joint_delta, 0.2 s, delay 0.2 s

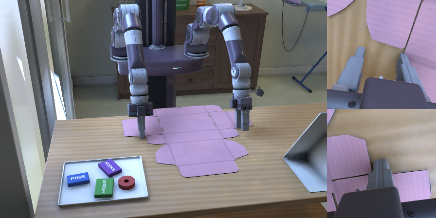R joints -4 44 17 80 -3 19 6, 601 -152 776, 34 1 -94, 2 -100 0, 0. L joints 8 45 16 76 5 23 -101, 611 256 783, 33 1 -94, -94 -2 -34, 50. Torso joints 593. Base. Camera 1810 -259 1514, -88 14 -46, 15 99 1

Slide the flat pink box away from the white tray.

R494421541605482485535500 L504433537590498489484501 B500500500
